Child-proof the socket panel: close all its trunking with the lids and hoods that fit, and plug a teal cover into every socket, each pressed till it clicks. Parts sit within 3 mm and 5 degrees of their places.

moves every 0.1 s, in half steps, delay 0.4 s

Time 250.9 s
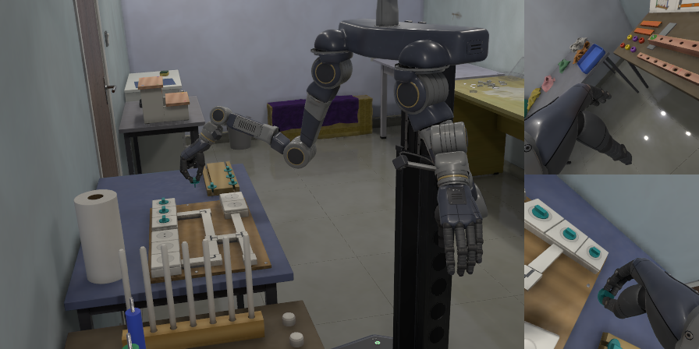C519 R433674730500600500401500484006t515537624i523558625m507557625r490542556l478542551e527651716 L589645514500600500509500600096t515512623i521394624m504394625r487393622l472396602e621649586

R485500397
R484498395
R484498395e476492487
R487498396498498501500
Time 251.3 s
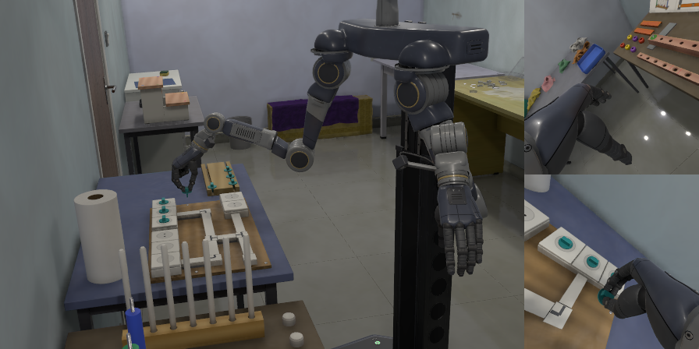C519 R430674710500600500401500484006t515537624i523558625m507557625r490542556l478542551e527651712 L589645514500600500509500600096t515512623i521394624m504394625r487393622l472396602e621649586

R488500398
R485498397
R485498397
R486502399
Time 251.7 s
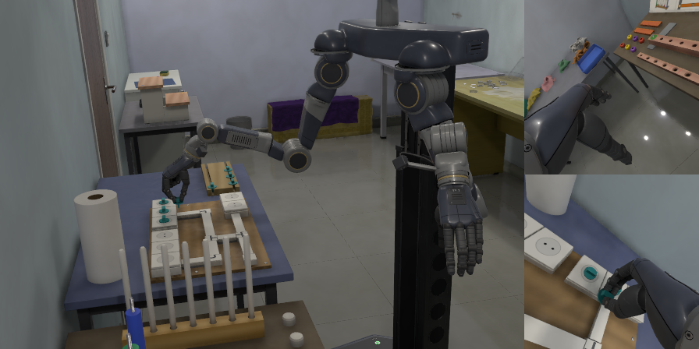C519 R426674686500600500401500484006t515537624i523558625m507557625r490542556l478542551e523650709 L589646514500600500509500600096t515512623i521394624m504394625r487393622l472396602e621649586

R486506405
R490514427
R497522461
R500522487
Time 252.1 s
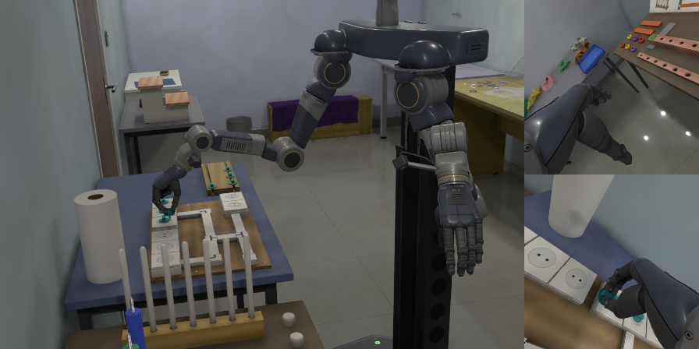C519 R422674660500600500401500483006t515537624i523558625m507557625r490542556l478542551e514645701 L589646514500600500509500600096t515512623i521394624m504394625r487393622l472396602e621649586

hold
hold
hold
hold
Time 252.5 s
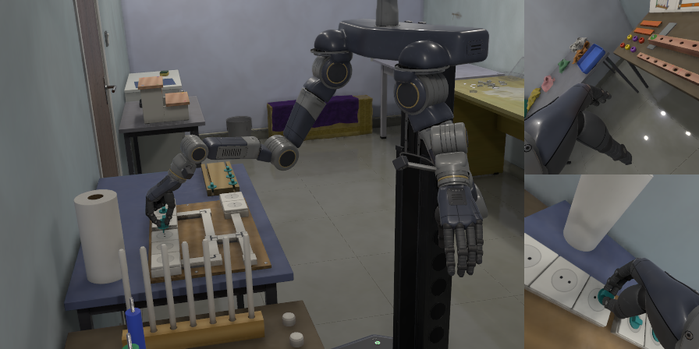C519 R420679649500600500401500483006t515537624i523558625m507557625r490542556l478542551e511643696 L589646513500600500509500600096t515512623i521394624m504394625r487393622l472396602e621649586

hold
Rt500516494i500494498r499501499
R502498504
hold
R502500504
hold
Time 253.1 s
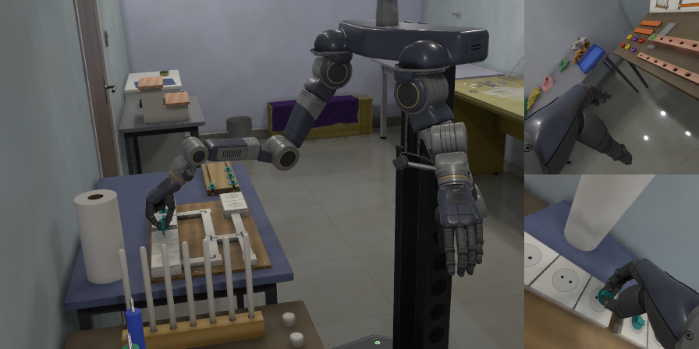C519 R420679649500600500401500483006t515537624i523558625m507557625r490542556l478542551e511643696 L589646514500600500509500600096t515512623i521394624m504394625r487393622l472396602e621649586

hold
R503502501502496499500
R503506501502494499500
R503508501500496500500
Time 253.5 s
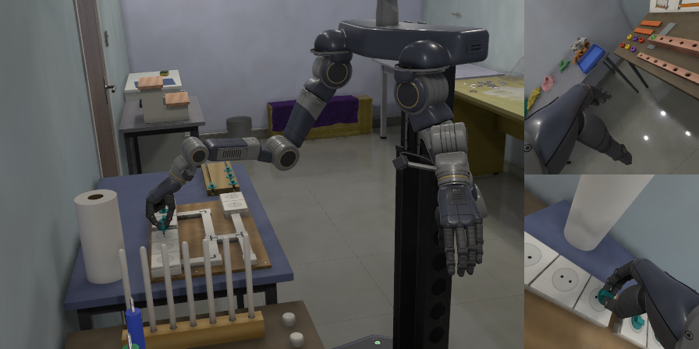C519 R420679650500600500401500483006t515537624i524558625m507558625r489543556l478542551e511643696 L589646514500600500509500600096t515512623i521394624m504394625r487393622l472396602e621649586

R504510503
R502510504
R501510502
R501508502
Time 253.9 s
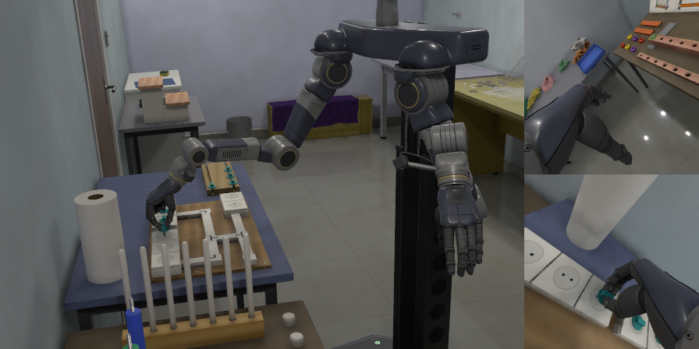C519 R421680650500600501402500480006t515537624i524558625m507558625r489543556l478542551e511644697 L589646514500600500509500600096t515512623i521394624m504394625r487393622l472396602e621649586

hold
hold
Rt501516494i499495498
hold
